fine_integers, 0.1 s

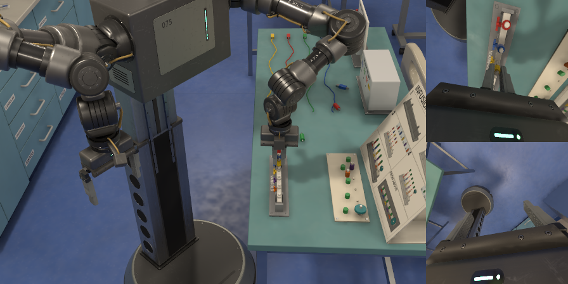R 333 -426 341, 0 0 -100, 0 -100 0, 110. L 371 123 85, 0 1 -100, 79 61 0, 13. Camera 1141 -854 1138, -58 53 -62, 71 70 -6
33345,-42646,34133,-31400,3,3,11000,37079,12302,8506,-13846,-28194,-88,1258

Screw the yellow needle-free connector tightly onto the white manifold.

33390,-42529,34180,-31409,4,3,11000,37015,12304,8261,-13757,-28205,-36,0
